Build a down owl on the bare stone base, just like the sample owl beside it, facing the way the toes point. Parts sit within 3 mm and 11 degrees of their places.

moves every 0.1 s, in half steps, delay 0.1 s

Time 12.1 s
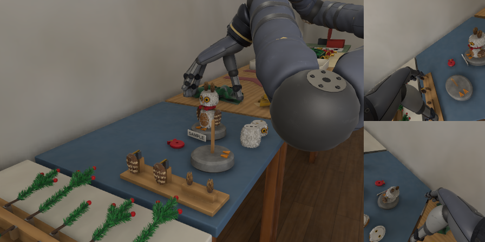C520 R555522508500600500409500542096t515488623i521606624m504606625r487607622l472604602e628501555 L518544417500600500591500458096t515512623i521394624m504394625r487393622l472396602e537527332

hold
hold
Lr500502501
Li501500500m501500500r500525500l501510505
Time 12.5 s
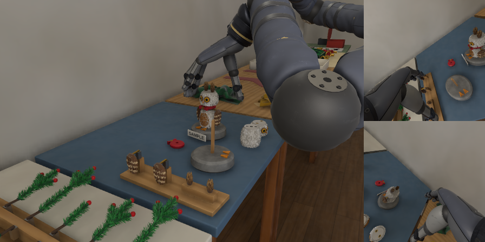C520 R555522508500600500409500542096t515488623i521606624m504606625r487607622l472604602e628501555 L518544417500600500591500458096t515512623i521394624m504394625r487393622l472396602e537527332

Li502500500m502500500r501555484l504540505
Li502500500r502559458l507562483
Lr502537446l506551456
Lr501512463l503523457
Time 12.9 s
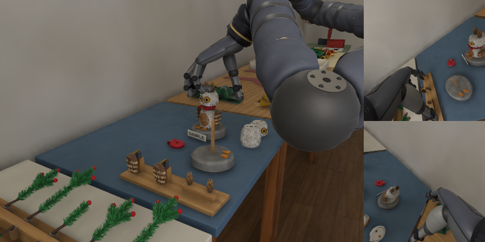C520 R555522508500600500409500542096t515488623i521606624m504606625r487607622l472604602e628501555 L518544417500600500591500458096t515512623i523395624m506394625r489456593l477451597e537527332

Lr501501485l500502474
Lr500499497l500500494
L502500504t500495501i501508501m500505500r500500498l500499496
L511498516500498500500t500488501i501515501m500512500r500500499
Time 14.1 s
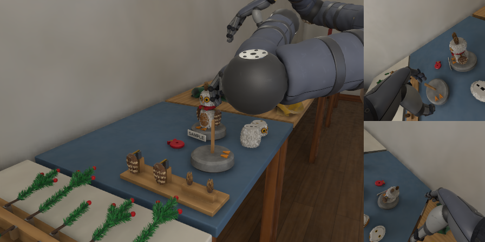C520 R555522508500600500409500542096t515488623i521606624m504606625r487607622l472604602e628501555 L535558440500600500595500469067t515494624i524412625m506411625r491460566l479461559e526524358

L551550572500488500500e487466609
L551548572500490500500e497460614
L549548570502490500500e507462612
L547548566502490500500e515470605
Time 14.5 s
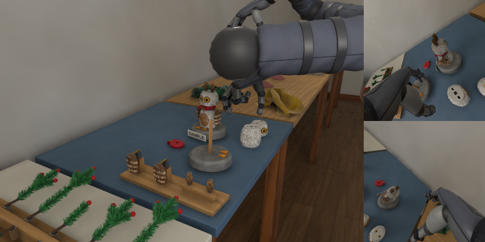C520 R555522508500600500409500542096t515488623i521606624m504606625r487607622l472604602e628501555 L546568456500600500597500477069t515496624i524411625m506411625r490460567l479461560e523517382

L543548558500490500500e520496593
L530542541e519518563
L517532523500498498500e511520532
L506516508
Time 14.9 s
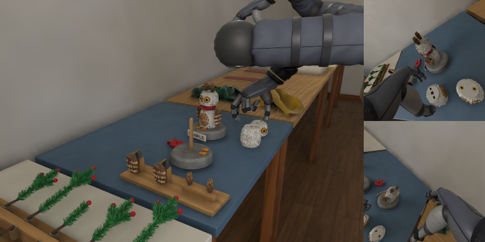C520 R555522509500600500409500542096t515488623i521606624m504606625r487607622l472604602e628501555 L553577467499600499598501482069t515496624i524411625m506411625r490460567l479461560e527515402

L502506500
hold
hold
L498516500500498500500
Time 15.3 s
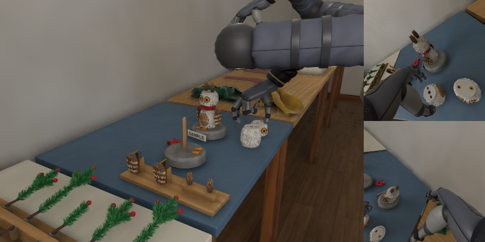C520 R555522508500600500409500542096t515488623i521606624m504606625r487607622l472604602e628501555 L554580468500600500598500482069t515496624i524411625m506411625r490460567l479461560e528517403

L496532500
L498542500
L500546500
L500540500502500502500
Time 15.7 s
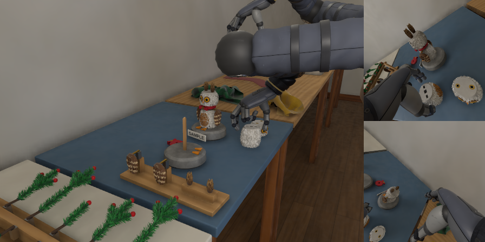C520 R555522508500600500409500542096t515488623i521606624m504606625r487607622l472604602e628501555 L554586468500600500599500483069t515496624i524411625m506411625r490460567l479461560e528520403

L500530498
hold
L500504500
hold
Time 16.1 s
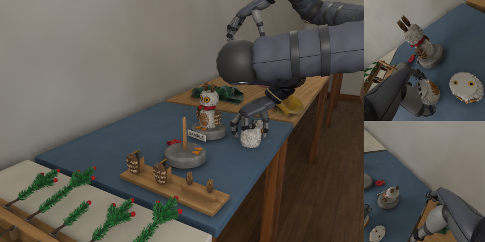C520 R555522508500600500409500542096t515488623i521606624m504606625r487607622l472604602e628501555 L554592468499600501599501483069t515496624i524411625m506411625r490460567l479461560e529524403

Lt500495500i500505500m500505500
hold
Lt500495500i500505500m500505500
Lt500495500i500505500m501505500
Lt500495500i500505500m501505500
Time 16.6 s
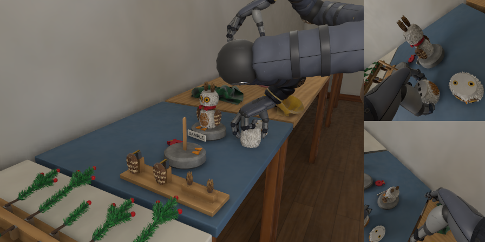C520 R555522508500600500409500542096t515488623i521606624m504606625r487607622l472604602e628501555 L554592468499600501599501483059t515491624i524416625m506416625r490460567l479461560e529525403

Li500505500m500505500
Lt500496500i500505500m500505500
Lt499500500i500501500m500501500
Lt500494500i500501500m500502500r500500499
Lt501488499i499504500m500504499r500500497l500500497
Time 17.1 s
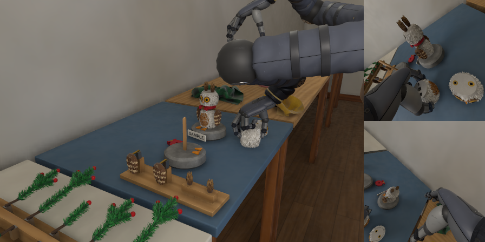C520 R555522508500600500409500542096t515488623i521606624m504606625r487607622l472604602e628501555 L554592468499600501599501483052t515488624i524422625m506421626r490460567l479461560e529524403

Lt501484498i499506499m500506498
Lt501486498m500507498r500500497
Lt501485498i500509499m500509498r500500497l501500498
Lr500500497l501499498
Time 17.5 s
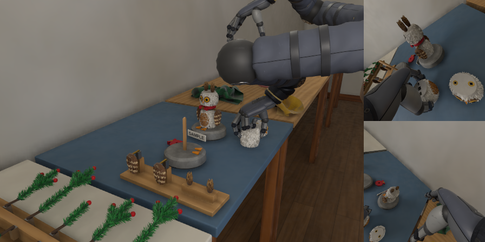C520 R555522508500600500409500542096t515488623i521606624m504606625r487607622l472604602e628501555 L554592468499600501599501483049t515485624i523422625m507421625r490460564l479461557e529524403

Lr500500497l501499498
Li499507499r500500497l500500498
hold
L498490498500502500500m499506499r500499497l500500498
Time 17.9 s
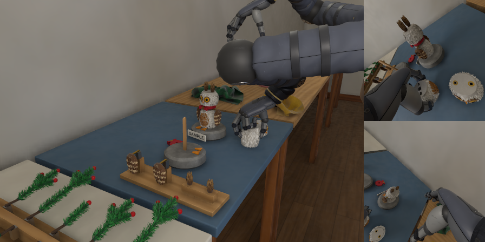C520 R555522508500600500409500542096t515488623i521606624m504606625r487607622l472604602e628501555 L554592468499600501599501483045t515484624i524424625m507424625r491460559l479460554e529525403

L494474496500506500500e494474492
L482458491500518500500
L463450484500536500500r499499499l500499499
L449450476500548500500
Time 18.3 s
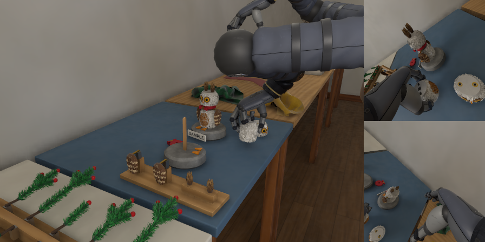C520 R555522508500600500409500542096t515488623i521606624m504606625r487607622l472604602e628501555 L551586467499600500596501473045t515484624i523424625m506424625r491459557l479460552e527519400

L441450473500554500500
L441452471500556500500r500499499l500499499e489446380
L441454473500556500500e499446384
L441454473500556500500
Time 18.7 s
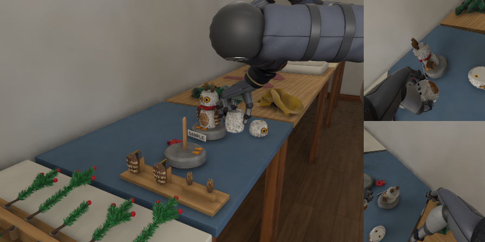C520 R555522508500600500409500542096t515488623i521606624m504606625r487607622l472604602e628501555 L538575461500600500578501438045t515484624i523424625m506424625r490458556l478458551e523508378

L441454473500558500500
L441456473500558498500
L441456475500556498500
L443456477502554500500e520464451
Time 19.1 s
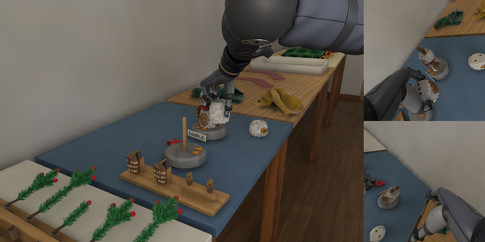C520 R555522508500600500409500542096t515488623i521606624m504606625r487607622l472604602e628501555 L527567455500600500550500413045t515484624i523424625m506424625r490458556l478458551e526499357

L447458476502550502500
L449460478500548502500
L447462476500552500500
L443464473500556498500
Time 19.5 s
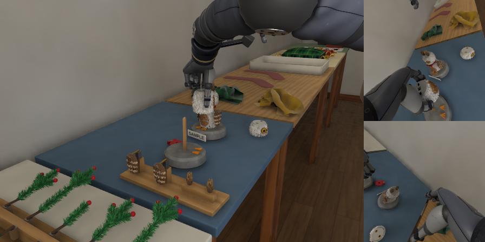C520 R555522508500600500409500542096t515488623i521606624m504606625r487607622l472604602e628501555 L513557450500600501510501400045t515484624i523424625m506424625r490458556l478458551e529495349

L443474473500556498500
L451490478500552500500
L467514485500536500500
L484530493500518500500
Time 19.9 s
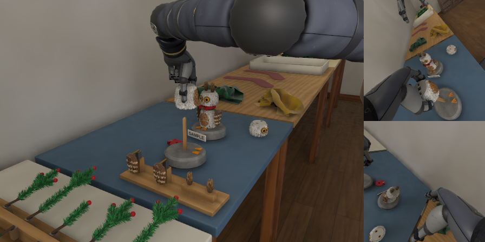C520 R555522508500600500409500542096t515488623i521606624m504606625r487607622l472604602e628501555 L502553444501600501472501404045t515484624i523424625m506424625r490458556l478458551e527502351

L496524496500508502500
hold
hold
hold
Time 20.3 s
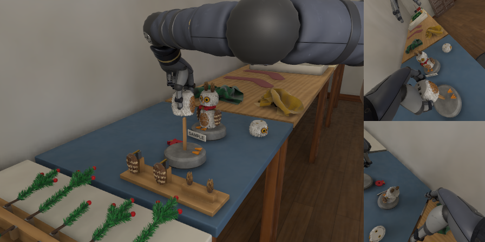C520 R555522508500600500409500542096t515488623i521606624m504606625r487607622l472604602e628501555 L500557444501600501466501406045t515484624i523424625m506424625r490458556l478458551e526505353

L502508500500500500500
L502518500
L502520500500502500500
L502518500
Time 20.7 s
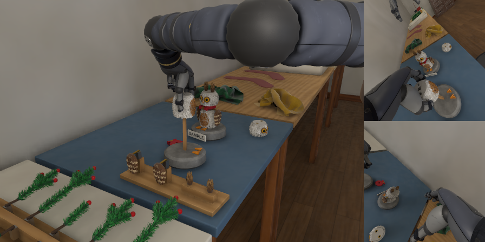C520 R555522508500600500409500542096t515488623i521606624m504606625r487607622l472604602e628501555 L501559444501600501466501406045t515484624i523424625m506424625r490458556l478458551e526506353

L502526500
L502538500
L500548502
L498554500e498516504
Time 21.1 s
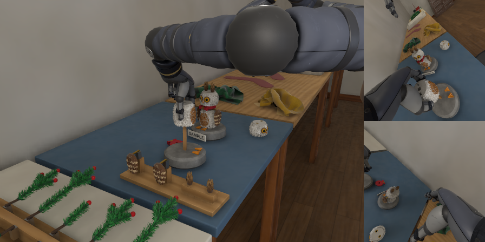C520 R555522508500600500409500542096t515488623i521606624m504606625r487607622l472604602e628501555 L501566444501600501466501406046t515485624i523424625m506423625r490458556l478458551e526509353

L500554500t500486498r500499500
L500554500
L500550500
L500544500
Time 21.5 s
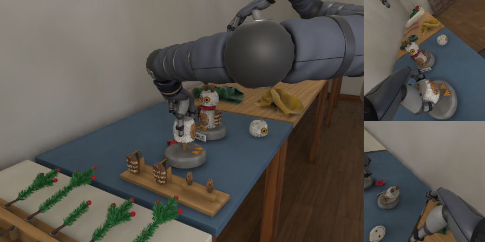C520 R555522508500600500409500542096t515488623i521606624m504606625r487607622l472604602e628501555 L501578444501600501465501406048t515486624i524423625m506422625r490457556l478458551e526514354

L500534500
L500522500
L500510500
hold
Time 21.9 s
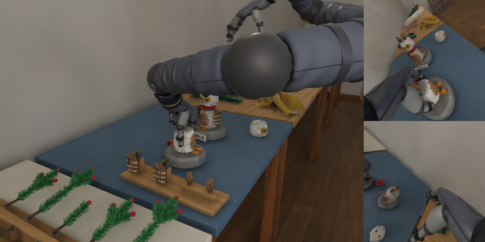C520 R555522508500600500409500542096t515488623i521606624m504606625r487607622l472604602e628501555 L501584444501600501465501406049t515487624i524423625m506422626r490457556l478458551e526518355

L498500500
hold
Lt499488499i499505500m500506499
Lt500496500i500502500m500502500
Lt500501500i500499500m500499500
Lt500502500i500498500m500498500
L500500500t500503500i500497500m500497500
Lt500504500i500496500m500496500
Lt499505500i500494500m500494500r500502504l500502504
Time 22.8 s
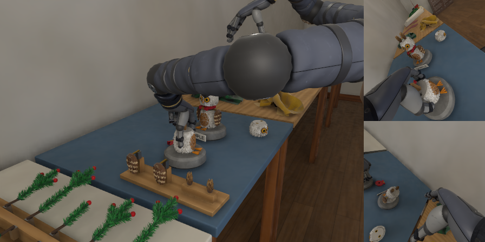C520 R555522508500600500409500542096t515488623i521606624m504606625r487607622l472604602e628501555 L501584444501600501466501406055t516490625i524420626m506419626r490457556l478458551e526518355

Lt499502500r500501504l500501503
Lr500502507l501502506
Ll500500503
L500498500r500501505l500500503
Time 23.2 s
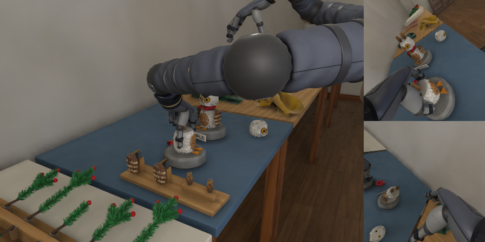C520 R555522508500600500409500542096t515488623i521606624m504606625r487607622l472604602e628501555 L501584444501600501465501406064t515493625i524414626m506414626r490459561l478460555e526518355

L500482500r500500502l500500502
L500460500r500500502
L500442500e500470494
L502434500l500500501e500462494
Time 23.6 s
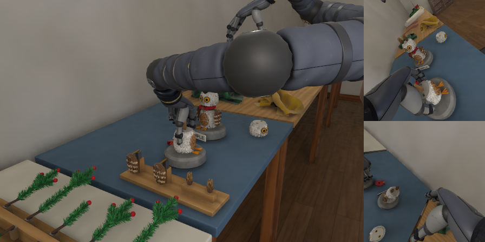C520 R555522508500600500409500542096t515488623i521606624m504606625r487607622l472604602e628501555 L501580444501600501466501406064t515493625i524414626m506414626r490460565l478460558e526516354

L502440500
L502456500l501501501
L500476500
hold
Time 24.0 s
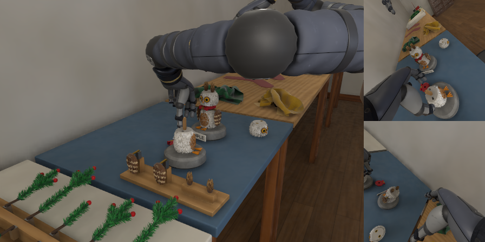C520 R555522508500600500409500542096t515488623i521606624m504606625r487607622l472604602e628501555 L501569444501600501466501406064t515493625i524414626m506414626r490460566l478460559e526510353

hold
L500500500
hold
Lt500502500i499497500m500505498
Lt500508501i496490501m499520489
Lt500514500i494486500m499538470
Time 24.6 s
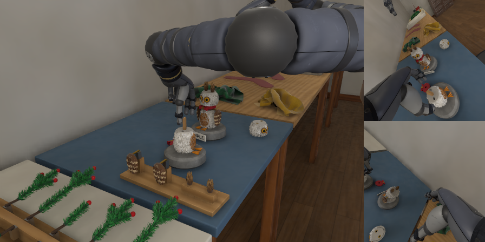C520 R555522508500600500409500542096t515488623i521606624m504606625r487607622l472604602e628501555 L501567444501600501465501406064t515493625i524413626m506415625r490460566l479461560e526510353

Lt501516498i494485498m500535456
Li495491498m501519463
Lt500506498m501505480
Lm501501493
